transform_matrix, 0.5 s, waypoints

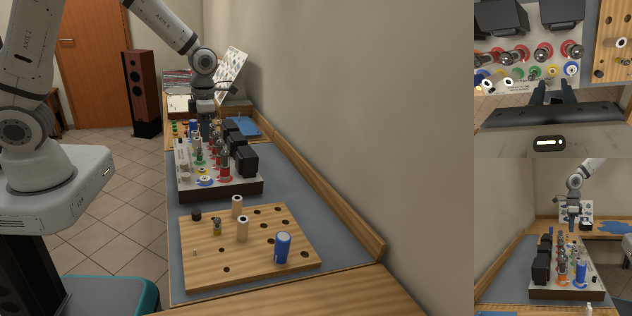R 487 151 193, 0 0 -100, 26 -97 0, 31. Base. Camera 589 -606 532, 0 88 -48, 100 2 3
matrix: 0.966 0.259 -0.002 0.487 0.259 -0.966 0.003 0.151 -0.001 -0.003 -1.000 0.193; gripper: 0.031
base: 0.000 0.000 0.000

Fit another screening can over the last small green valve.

matrix: 0.966 0.259 -0.001 0.539 0.259 -0.966 0.001 0.042 0.000 -0.001 -1.000 0.193; gripper: 0.038
